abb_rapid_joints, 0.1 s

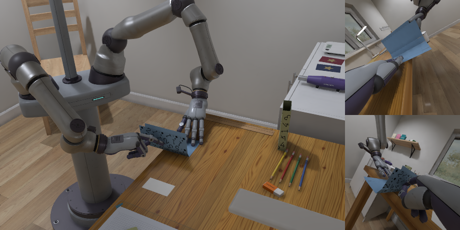R joints -11 74 59 70 46 -112, 594 134 756, 2 54 -84, 30 80 51, 0, tips 36 86 104, 29 124 133, 6 28 84, -11 25 77. L joints 34 44 96 75 31 -135, 506 357 710, 16 -14 -98, -85 49 -21, 34, tips 62 -114 82, 34 -159 105, 5 -171 110, -22 -160 106. Camera 1537 -122 1493, -80 31 -51, 39 92 -5
T_ROB_R: MoveAbsJ [-11.1,74.0,59.4,70.0,46.2,-111.7], vmax, fine, tool0;
T_ROB_R: g_MoveTo 0.0;
T_ROB_R: Set_thumb [35.6,85.5,103.6];
T_ROB_R: Set_index [29.4,124.4,132.5];
T_ROB_R: Set_middle [5.5,28.0,83.8];
T_ROB_R: Set_ring [-10.6,25.0,76.9];
T_ROB_L: MoveAbsJ [34.0,44.4,96.5,74.5,30.6,-135.0], vmax, fine, tool0;
T_ROB_L: g_MoveTo 34.3;
T_ROB_L: Set_thumb [61.5,-114.0,81.6];
T_ROB_L: Set_index [33.5,-158.9,105.1];
T_ROB_L: Set_middle [5.5,-170.7,110.0];
T_ROB_L: Set_ring [-22.2,-159.9,106.3];

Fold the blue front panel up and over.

T_ROB_R: MoveAbsJ [-14.3,73.8,60.0,71.2,43.7,-110.8], vmax, fine, tool0;
T_ROB_R: Set_thumb [35.5,85.5,103.5];
T_ROB_R: Set_index [29.7,125.1,132.0];
T_ROB_R: Set_middle [5.5,28.0,83.6];
T_ROB_R: Set_ring [-10.5,25.0,76.7];
T_ROB_L: MoveAbsJ [32.8,44.9,96.3,70.4,28.5,-130.6], vmax, fine, tool0;
T_ROB_L: g_MoveTo 18.9;
T_ROB_L: Set_index [33.5,-158.1,105.2];
T_ROB_L: Set_middle [5.5,-156.9,123.9];
T_ROB_L: Set_ring [-21.4,-155.1,112.1];
